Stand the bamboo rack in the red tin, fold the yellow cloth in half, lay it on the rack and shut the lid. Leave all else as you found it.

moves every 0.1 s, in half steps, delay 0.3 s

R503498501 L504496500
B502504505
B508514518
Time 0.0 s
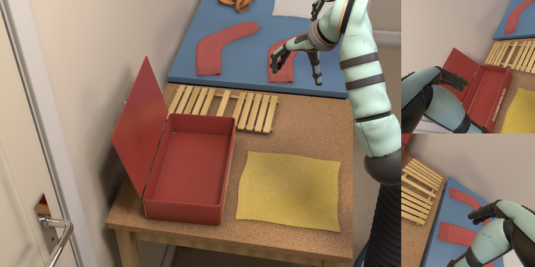C541 R582692586500600500419500559080t513490603i518589604m503590605e652648628 L546672495500600500581500441080t513510603i518411604m503410605e585685440

B515527534
R489500492 B520539548
B523546557
B524549560
B523547558
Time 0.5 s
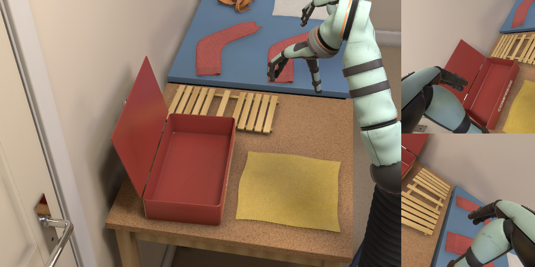C541 R562692567500600500413500549080t513490603i518589604m503590605e631648618 L538672473500600500587500451080t513510603i518411604m503410605e583685425

B520540550
B515529537
B508516520
B507506511
B516505518
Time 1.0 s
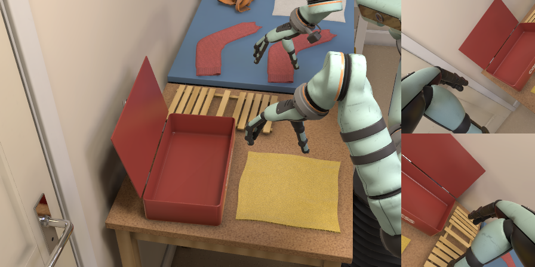C541 R538692532501600501406500533080t513490603i518589604m503590605e594648595 L530673435500600501594500467080t513510603i518411604m503410605e584685395

B528508532
B533510538
B529509533
B517506519
hold
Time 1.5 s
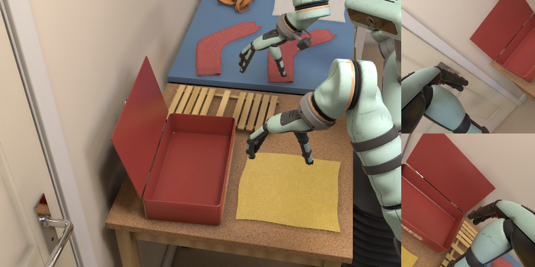C541 R525692523500600500403500524080t513490603i518589604m503590605e573648587 L527672425500600500597500476080t513510603i518411604m503410605e584685388

hold
hold
hold
R486506498
hold
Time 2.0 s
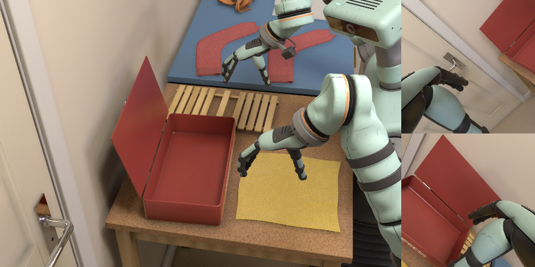C541 R522690518499600500402499520080t513490603i518589604m503590605e567647585 L528671421499600500598501480080t513510603i518411604m503410605e584685386

hold
hold
hold
hold
L498500501
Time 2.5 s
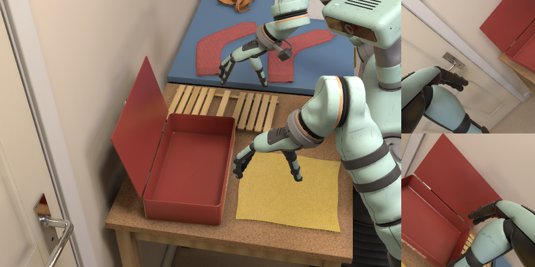C541 R520691518500600500402500520080t513490603i518589604m503590605e567648585 L526672420500600500598500480080t513510603i518411604m503410605e583685386

L501506502500498500500
L504514503498496501500e500514496
L504526503496494502500e499522494
L500540504498494501500e500530491
L495550509500494500500e498538490
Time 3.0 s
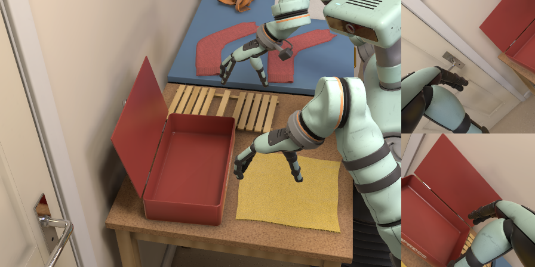C541 R520692518500600500402500520080t513490603i518589604m503590605e566648585 L525674420500600499598500481080t513510603i518411604m503410605e584686385

L492558515e491544491
L491562524e484546494
L491558533502502499500e479544497
L491554537502504499500e476538500
L494544538502508499500e475532503
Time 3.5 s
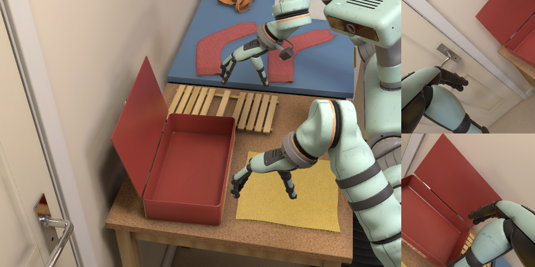C541 R520692518500600500402500520080t513490603i518589604m503590605e566648585 L523690423500600499599500485080t513510603i518411604m503410605e583697383

L496534533502508499500e478530501
L498520523e481522502
L501506513e492506502
hold
hold
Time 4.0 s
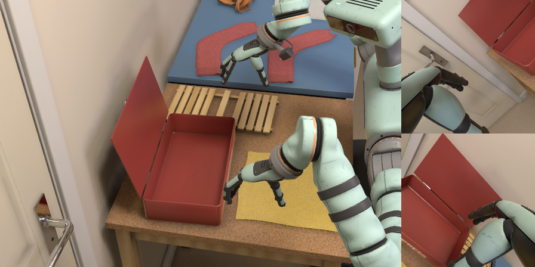C541 R520691518500600500402500520080t513490603i518589604m503590605e567648585 L520702432500600499598500480080t513510603i518411604m503410605e577705383

hold
hold
hold
L504496503
L506494504
hold
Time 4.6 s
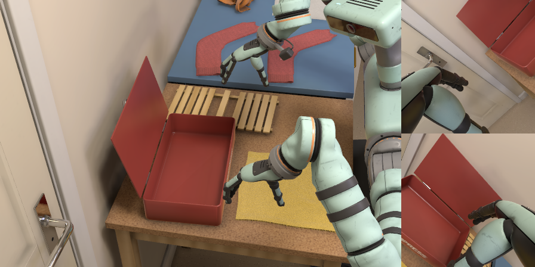C541 R520692518500600500402500520080t513490603i518589604m503590605e566648585 L520702433500600500598500480080t513510603i518411604m503410605e577706383

L503494501
hold
hold
hold
R504498500497500499500
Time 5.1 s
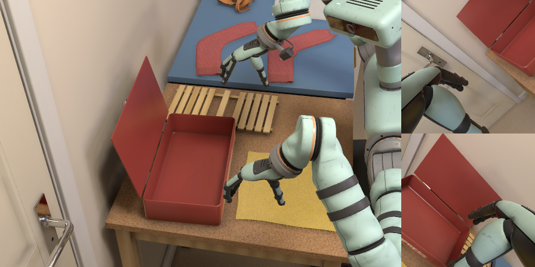C541 R520692518500600500402500520080t513490603i518589604m503590605e566648585 L520701433500600500598500480080t513510603i518411604m503410605e577705383

R506502495492500497500
R509506487483502492500e494508505
R512510479472504487500e494508510
R517510470461506483500e492512515
R523508460451510476500e488518521
R529504453441516468500e485524525
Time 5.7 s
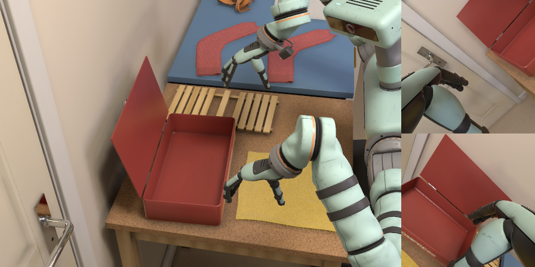C541 R521693514506599487403509521080t513490603i518589604m503590605e566649586 L520701433500600500598500480080t513510603i518411604m503410605e577705383

R533492447430522460500e486526531
R535476444423528448500e485530534
R532456445416534438500e485532538
R524434451409542428500e486536542
R508414465405550414500e488540545
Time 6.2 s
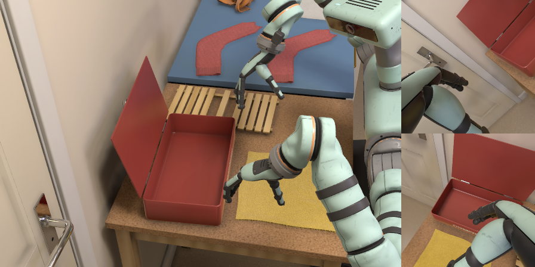C541 R530692498528568433418554520080t513490603i518589604m503590605e563654594 L520701433500600500598500480080t513510603i518411604m503410605e577705383

R486400484402554400500e488546545 L504498503500502500500
R459394511401558388500e489550547
R431400541400558377500e492552548
R408416572399558371500
R392446599398558367500
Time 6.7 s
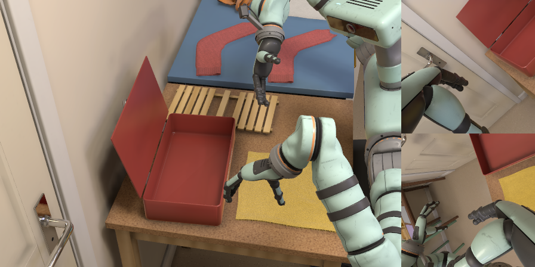C541 R527666490498470405491595471080t513490603i518589604m503590605e560664605 L520702433500600500598500480080t513510603i518411604m503410605e577705383

R384482621397558365500
R388522637396556368500 L503496501
R403560645399558375500
R425592646404560380500
R453614639408564389500
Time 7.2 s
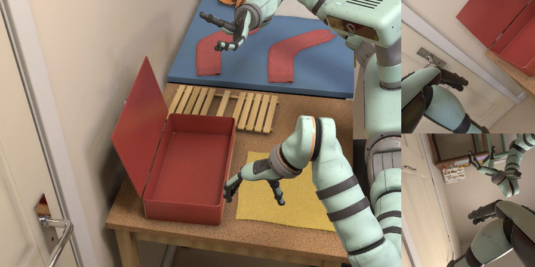C541 R494656520407475474527501404080t513490603i518589604m503590605e562676618 L520701433500600500598500480080t513510603i518411604m503410605e577705383

R481624628417566400500
R506626616426568409500
R529622604439566416500e518526525
R544610590450564426500e517526523
R555594576461560436500e515520517
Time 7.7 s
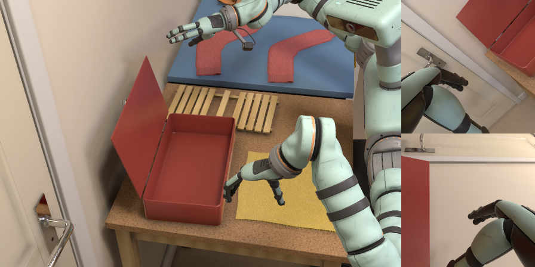C541 R484694560434574511431446452080t513490603i518589604m503590605e567686628 L520701433500600500598500480080t513510603i518411604m503410605e577705383

R558578563470552446500e513518514
R555566551479546455500e510516511
R551548542487538462500e508510507
R544536532490530469500e508508507
R533524524494522478500e504508505
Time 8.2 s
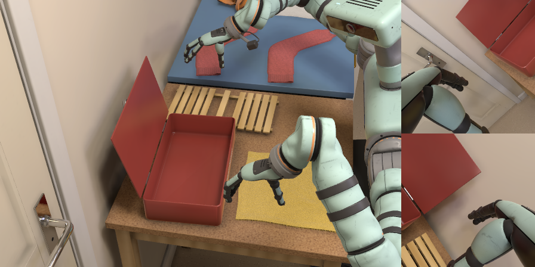C541 R500719578485599503402485508080t513490603i518589604m503590605e573692634 L520701433500600500598500480080t513510603i518411604m503410605e577706383

R523514516498514486500e502508504
R512504507498508492500
hold
hold
hold
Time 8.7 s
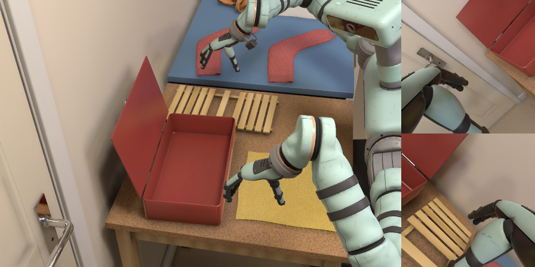C541 R506724582500600500403500523080t513490603i518589604m503590605e575693636 L520701433500600500598500480080t513510603i518411604m503410605e577705383

hold
R503496501
R505494502
hold
R503496501
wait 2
R503516501t500505501i500495501m500495500
